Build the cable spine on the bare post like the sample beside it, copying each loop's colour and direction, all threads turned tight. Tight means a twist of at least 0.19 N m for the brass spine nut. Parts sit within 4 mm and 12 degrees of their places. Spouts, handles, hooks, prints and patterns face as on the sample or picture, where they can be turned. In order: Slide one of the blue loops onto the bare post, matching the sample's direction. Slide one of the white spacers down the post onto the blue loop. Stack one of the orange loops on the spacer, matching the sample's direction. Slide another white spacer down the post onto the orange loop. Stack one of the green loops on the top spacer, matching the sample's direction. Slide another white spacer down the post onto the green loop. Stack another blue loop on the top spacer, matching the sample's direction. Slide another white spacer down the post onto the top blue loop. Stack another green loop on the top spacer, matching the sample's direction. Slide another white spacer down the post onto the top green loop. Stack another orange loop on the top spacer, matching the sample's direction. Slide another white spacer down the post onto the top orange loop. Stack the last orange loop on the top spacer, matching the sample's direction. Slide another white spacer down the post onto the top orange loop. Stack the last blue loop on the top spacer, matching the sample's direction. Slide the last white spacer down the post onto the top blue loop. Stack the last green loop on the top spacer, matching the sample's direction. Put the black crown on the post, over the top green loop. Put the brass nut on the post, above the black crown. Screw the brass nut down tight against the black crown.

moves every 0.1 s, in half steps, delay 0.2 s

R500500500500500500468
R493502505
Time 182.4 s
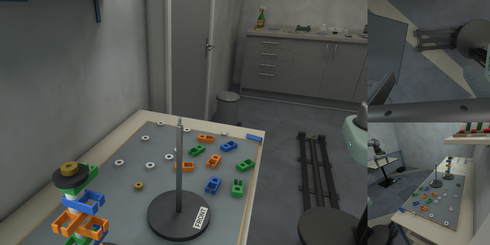C527 R642570393500600500532500595110e686501472

R480504514501500503500
R461508529502500505500
R441510540503500506500
R426514550502500508500
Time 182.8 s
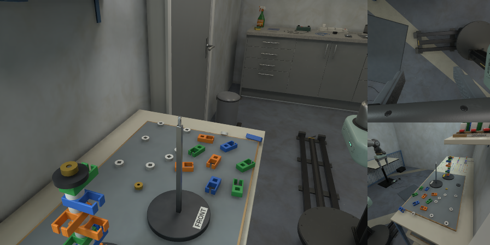C527 R639571395499600500532500595078e685501472

R418516555502500508500
R417514557504500509500
R416516556504500509500
R416518556503500511500
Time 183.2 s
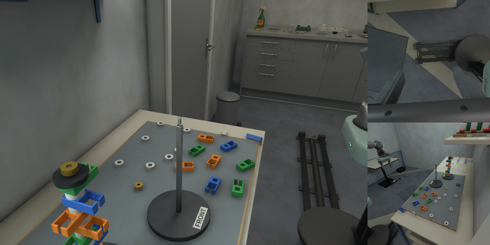C527 R623574406493600502532500595078e683501475

R416516559503500511500
R416516559504500509500
R417516557504500509500
R419516553503500511500
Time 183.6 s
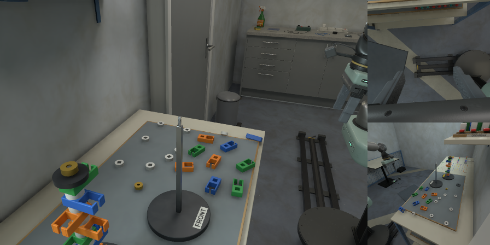C527 R604578419485599505532500595078e679501476

R422514553503500511500
R437512543502500508500
R458508529
R478502515501500503500
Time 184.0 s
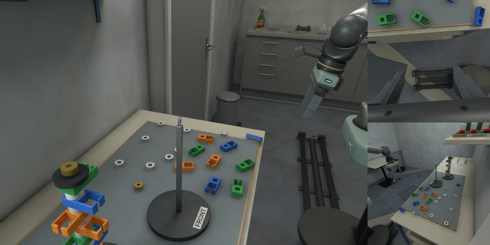C527 R587581430479597507532500595078e673503476

hold
hold
hold
R500502500
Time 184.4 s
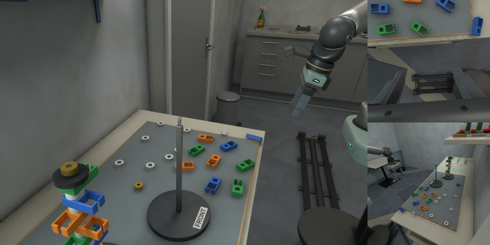C527 R582582433477597508532500595078e670504476

R499504506500506500500
R498510512500514500500
R496518523499522497500
R494524531499530497500
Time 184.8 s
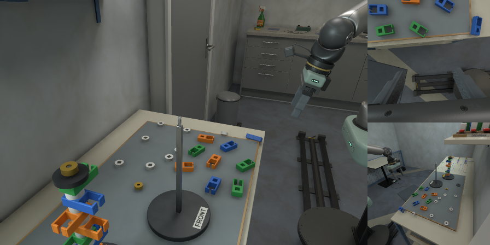C527 R582582434477597508535500594078e670504476

R493528537499534497500
R494528536498536499500
R493530537498538499500
R493530537497538496500
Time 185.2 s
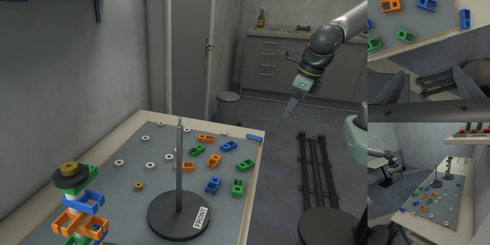C527 R581588441482598512555500583078e668505475

R493530537497538496500
R492528539498536499500
R493530537498536499500
R493530537498536499500
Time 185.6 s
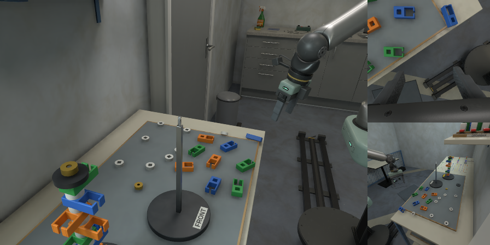C527 R579595449488598515577500564078e665507475

R493530537498536499500e487510490
R493528537497538498500
R494530536497538498500
R492528539498536499500
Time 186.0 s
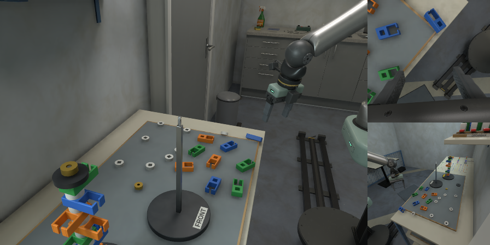C527 R578601457493598517592500540078e662509474

R493528537497536501500
R493530537497538501500
R493530537498536499500
R493530537498536499500
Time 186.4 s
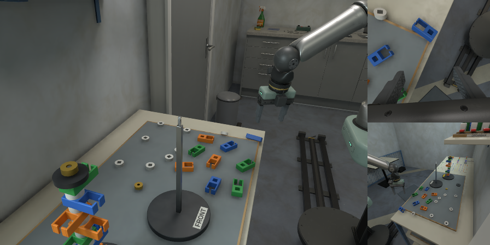C527 R576608466498599515599500512078e658511473

R492528539497538501500
R493530537497538501500
R494530536497536501500
R493530537497536501500
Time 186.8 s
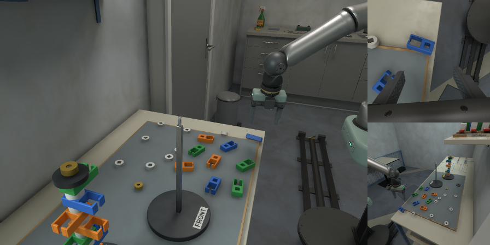C527 R574614474503599514599500483078e653514474

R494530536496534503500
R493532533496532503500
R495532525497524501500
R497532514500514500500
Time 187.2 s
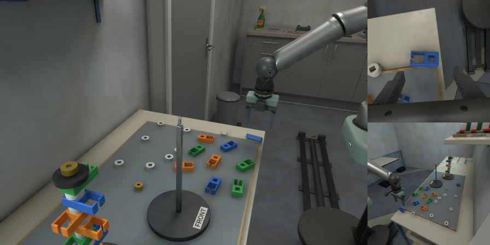C527 R573621482505599510591500458078e649517475

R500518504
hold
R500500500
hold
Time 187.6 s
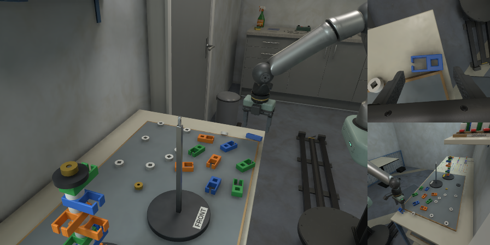C527 R572626485506599509586500449078e645519475

hold
R500500504504502497500
R502502508510502494500
R503508515518502489500
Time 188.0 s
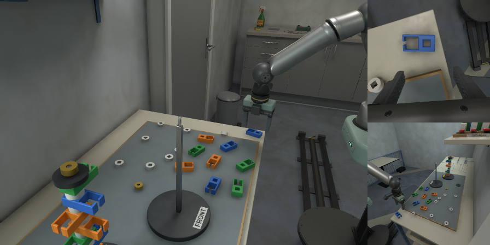C527 R572626485506599510586500449078e645519475

R504510521524504486500
R505512524528506483500
R509512526529506482500
R508512527530506480500
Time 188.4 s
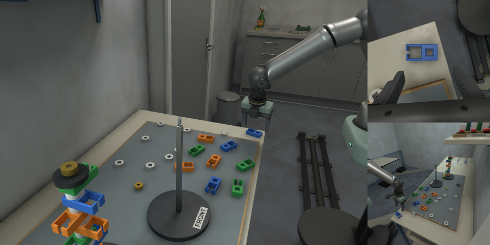C527 R573628489515596524585500447078e642524470

R506512526530506480500
R507516525527506481500
R506520522523504483500
R505526516519502487500
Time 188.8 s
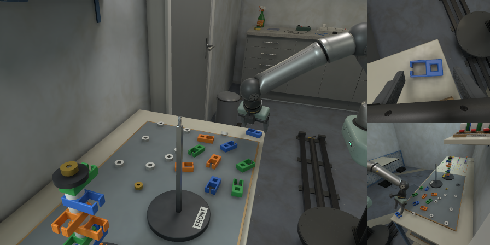C527 R574631494530585543582500443078e636534463

R503532511511502492500
R502528505505502496500
R501520503
R500510500
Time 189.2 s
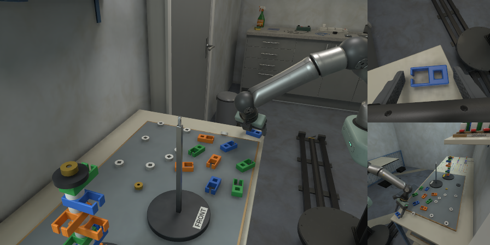C527 R575637497538577552581500441078e631544460

hold
hold
hold
R500500500500500500460
R500500500500500500460
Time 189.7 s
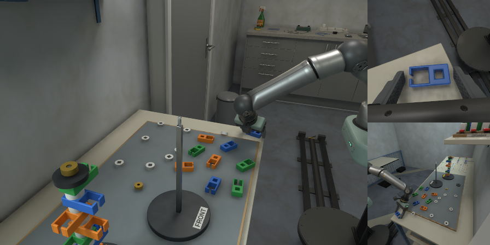C527 R575638498538577552581500441078e630546460

R500500500500500500460
R500500500500500500490
R500492500500500500490
R500478500500500500490
R497458498500494500500
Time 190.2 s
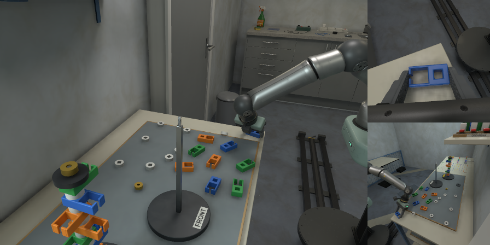C527 R575638498538577552581500441061e630546460

R489438496500484500500
R481432496500474500500
R475434495500468500500
R473440494502464501500
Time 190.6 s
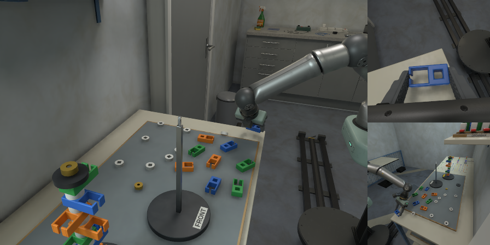C527 R574630497535577554584500446061e633542460

R472444493502462501500
R473446494500462500500
R472448493500464500500
R472446493500464500500
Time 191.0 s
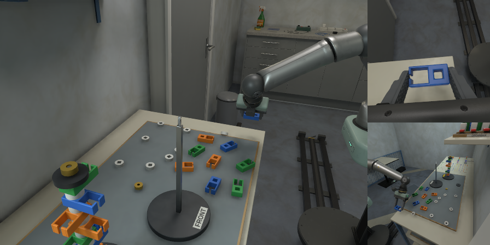C527 R568616496519577561595500470061e639533459

R472446493500462500500
R474446492500462500500
R474448492500462500500
R472448493500462500500
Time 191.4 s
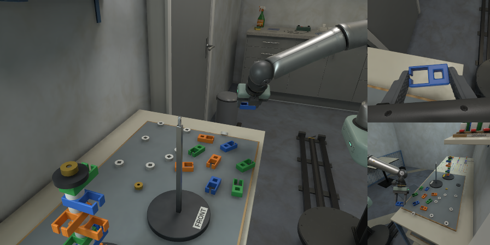C527 R562604495501577564600500498061e646526461

R472446496502464501500
R473446494502464501500
R472446493500462500500
R472446493500462500500
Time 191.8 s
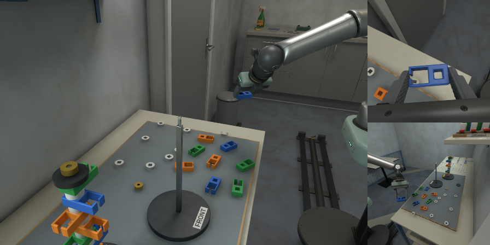C527 R556592493483577562596500526061e652519465

R473446494500464500500
R473446494500464500500
R472446493499462502500
R472446493499462502500
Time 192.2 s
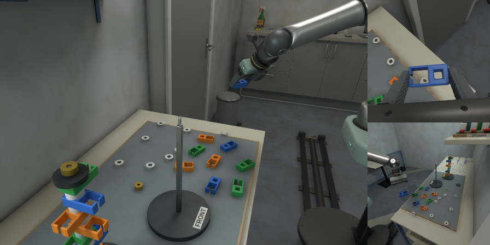C527 R550580491466577555585500553061e657513470

R473446494500462500500
R473446494500462500500
R473446494500464500500
R473448491500464500500
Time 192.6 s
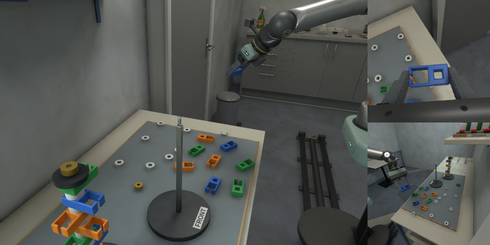C527 R544568490452577543566500575061e661508478

R472452493500464500500
R478456494500470500500
R486468497500478500500
R492482498499488502500
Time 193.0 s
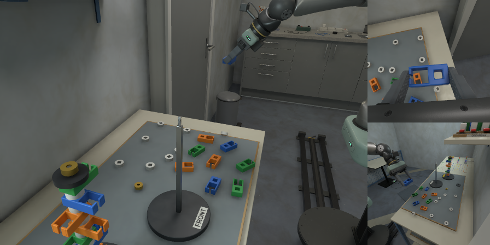C527 R538557488442577528543500590061e662506484

hold
R500500500500498500500
hold
hold
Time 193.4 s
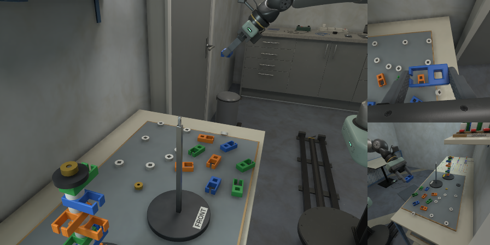C527 R536552488439576521533500594061e662505487

B500502500
B500508500
B500517500
B501526500
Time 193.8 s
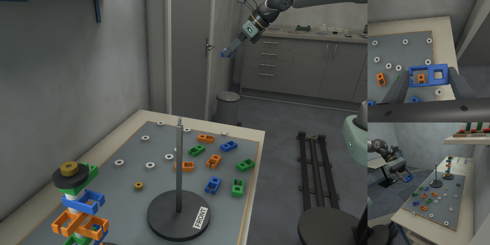C527 R536552488439576521533500595061e662505487

B501534500
B500541500
B501548500
B501554500
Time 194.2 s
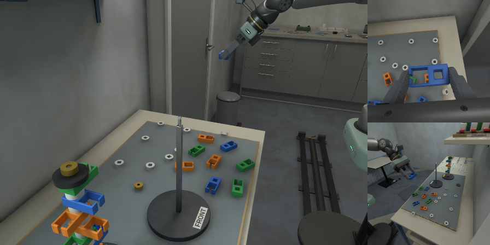C527 R532552478439576521533500595061e658505477

B501559500
B502563500
B501566500
B501568500
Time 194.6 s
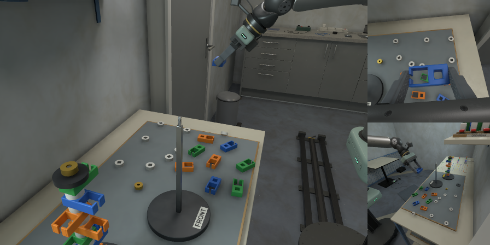C527 R525552456439576521533500595061e650505455

B501569500
B501569500
B502567500
B501565500
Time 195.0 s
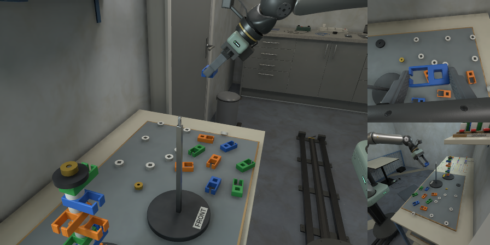C527 R515552428439576521533500595061e640505427

B501561500
B501557501
B501551501
B501545500
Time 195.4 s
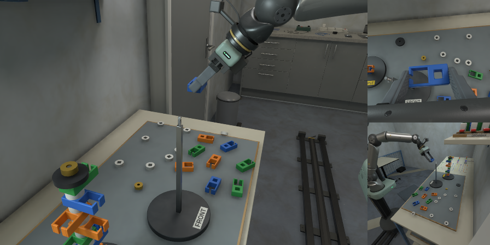C527 R505552400439576521533500595061e631505400

B500537500
B501529500
B501520500
hold
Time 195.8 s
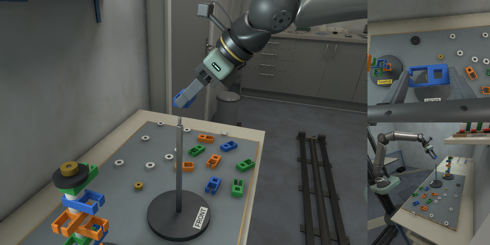C527 R498552381439576521533500595061e624505380

R502498501
hold
hold
hold
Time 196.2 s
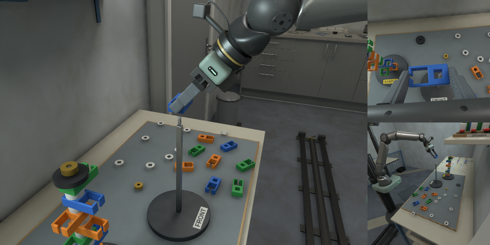C527 R497552376439576521533500595061e622505376

hold
hold
R499500502
R492500509
R488504516
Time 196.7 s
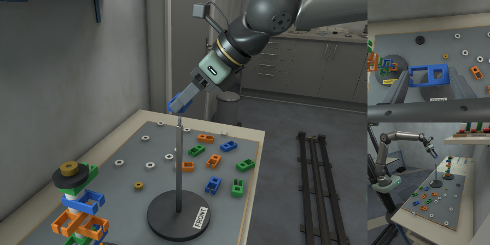C527 R497552376439576521533500595061e622505376

R490516513501502498500
R494526506
R497532501
R501536503
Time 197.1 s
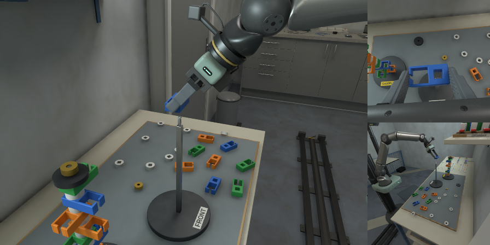C527 R495554379440577521533500594061e620506376

R502538501
R500536500
R500530500
R500524500
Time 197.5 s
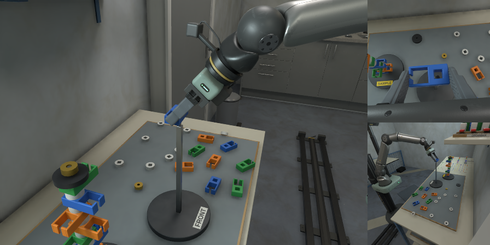C527 R495562379440577522533500594061e619507375

R501516498
R500512500
R500508500
hold
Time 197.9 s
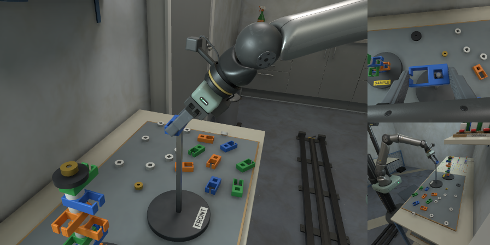C527 R495567379440577522534499594061e619507375

hold
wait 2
R498514499
R498534499
R497562501
